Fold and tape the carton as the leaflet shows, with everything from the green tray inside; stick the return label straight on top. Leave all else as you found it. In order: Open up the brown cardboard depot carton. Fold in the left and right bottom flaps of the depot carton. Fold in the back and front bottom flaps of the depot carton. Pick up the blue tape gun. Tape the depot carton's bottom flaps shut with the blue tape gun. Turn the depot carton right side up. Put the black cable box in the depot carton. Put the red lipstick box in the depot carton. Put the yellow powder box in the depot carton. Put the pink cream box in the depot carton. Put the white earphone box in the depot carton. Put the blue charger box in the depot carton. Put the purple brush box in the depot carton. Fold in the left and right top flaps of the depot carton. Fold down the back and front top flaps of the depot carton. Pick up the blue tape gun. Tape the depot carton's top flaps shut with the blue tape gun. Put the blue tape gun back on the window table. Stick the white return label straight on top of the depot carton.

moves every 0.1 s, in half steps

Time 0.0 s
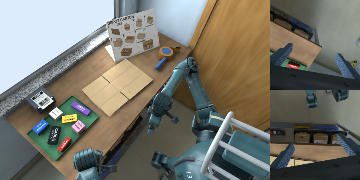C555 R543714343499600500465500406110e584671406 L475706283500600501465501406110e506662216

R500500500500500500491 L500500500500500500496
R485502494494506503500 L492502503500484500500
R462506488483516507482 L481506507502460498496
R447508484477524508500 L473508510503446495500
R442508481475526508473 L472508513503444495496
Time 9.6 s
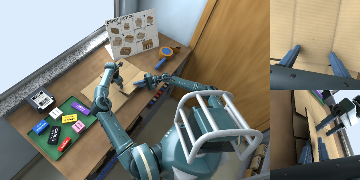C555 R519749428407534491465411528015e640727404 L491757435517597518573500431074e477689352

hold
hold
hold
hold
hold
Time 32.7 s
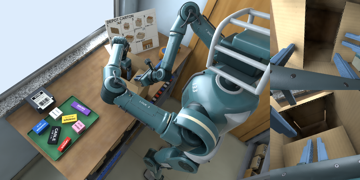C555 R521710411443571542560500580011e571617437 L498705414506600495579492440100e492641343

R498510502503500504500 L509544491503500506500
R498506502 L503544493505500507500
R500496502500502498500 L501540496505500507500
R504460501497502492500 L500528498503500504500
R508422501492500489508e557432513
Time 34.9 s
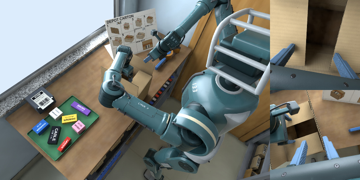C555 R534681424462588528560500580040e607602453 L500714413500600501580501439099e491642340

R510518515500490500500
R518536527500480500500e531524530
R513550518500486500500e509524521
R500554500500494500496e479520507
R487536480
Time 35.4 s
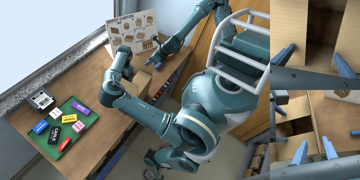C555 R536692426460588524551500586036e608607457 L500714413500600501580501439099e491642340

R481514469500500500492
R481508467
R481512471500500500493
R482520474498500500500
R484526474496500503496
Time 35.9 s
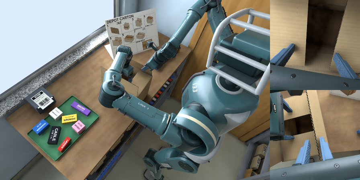C555 R531695418460588524552500586021e597608453 L499714412500600500580501439099e491642340

R486530476489500508500
R487534482479500511500
R490536485474500514500e511538531
R492538489472500516500
R495538491472500516500
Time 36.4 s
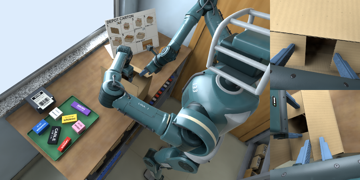C555 R528702413448585507550523584024e597616458 L500714413500600501580501439100e491642340

R497540496472500514500
R500540502476500512500
R501536504479500509491 L500500498498498500494
R501524506487502506500 L506460497498488500500
R503512508494502501494 L512418496498476500490
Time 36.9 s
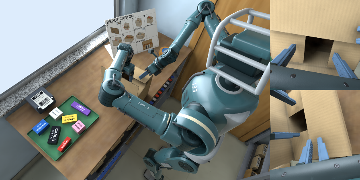C555 R527708412440580492547543578012e604630467 L501708412500600500583500444090e491640340

R503506508 L512404496500468500500
R503508506 L509412495500460500488
L501432492502448500500
L492450487502440502484
L487458484502436502500
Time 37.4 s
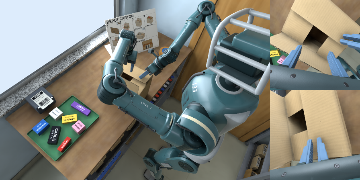C555 R528708413440580492546543577012e605630468 L502688410499600502599502489062e492628336

L489462481502434500488
L486476478502434500500
L484492474502434502494e498478474
L482502473502434502500
L482506473502436502497
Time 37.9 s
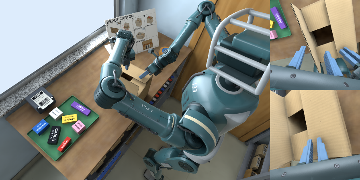C555 R528708413440580492546543577012e605630468 L497683403496600503587502550045e491622328

L484524478502450500500
L490542485500468500500
L500552500500484500500
L508550513
L516534526
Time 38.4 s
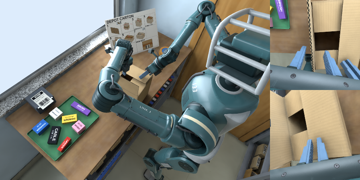C555 R528708413440580492547543577012e605630468 L497695402496600503574501568045e489626327

L522516539
L525512541
L524518537
L524528535504500497500
L521536533509500493500
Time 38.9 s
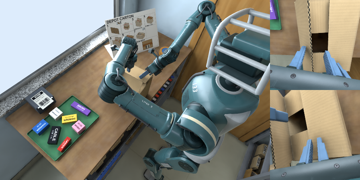C555 R528708413440580492547542577012e605630468 L503699412496600504573500568046e492629337

L519538529518502487500
L514540522526502484500
L510540515526500482500
L508538511524500482500
L505534505522500484500e483528470
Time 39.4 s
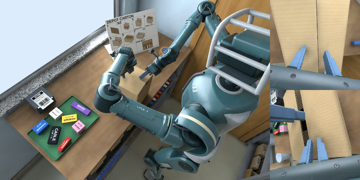C555 R528708413440580492547543577012e605630467 L506708417509596526572476565045e488637332

Re498494498 L502528502518500487500e486524472
L502518500
L500512500
hold
hold
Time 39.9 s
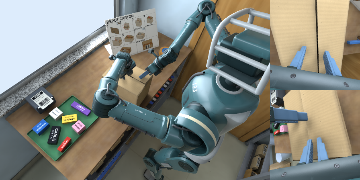C555 R528709413440580492547543577012e605629467 L506710417513594531571469563045e487640329

R505472507 L497474494
R508438515e538448494 L494442487
R514424526e558452497 L489426481
R521426533500502498503e571472503 L491426481502502500506
R530444548501516496500 L498440486505506505500
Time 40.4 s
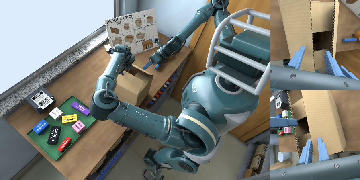C555 R532692419441580494549542576015e617621467 L504693414513594532572469562051e486634324

R536468563503530491506 L507462491506510511510
R540488573504540487500e542490499 L514480496508512515500
R545500578504548485505e535498501 L516490500511516517509
R547504582504550485500e533510505 L518496499511516519500
R549508581504552485505e528522510 L520496499511516519508
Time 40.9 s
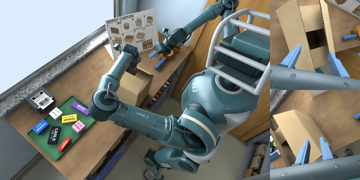C555 R543690440454587519580532550029e629620468 L509689413503592540584476549073e487629320

R549518581506552485500e518524509 L520496499511516519500
R551532581506550485505e513526508 L516498500509514517506
R551552581506550485500e510540513 L514500500508512515500
R553568581504550485505e504550514 L516502500508510513506
R553574579504548485500e502556514 L514504500506510511500
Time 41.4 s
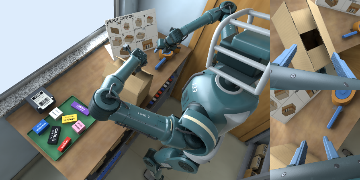C555 R557703463480590538598518507041e634630471 L513689413495588547592486537089e487626319

R552576577506548485505e500550512 L512504500506510511505
R552578577506548485500e495546509 L512504500506510511500
R554578577506548485504e493546507 L514504498508510511506
R554578575504548485500 L514502500508510513500
R554576573504548485505 L514504500506510513505
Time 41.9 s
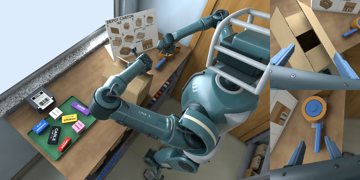C555 R571725484513589543593505462054e632643473 L517690413489584554596495527104e488625320

R552574571506546487500 L514504500506510511500
R549570565506542487500e480544501 L512502500505510509500e500502502
R530542538503526491500e488534500 L508502499505506505500e502496500
R510514513 Le502496500
hold
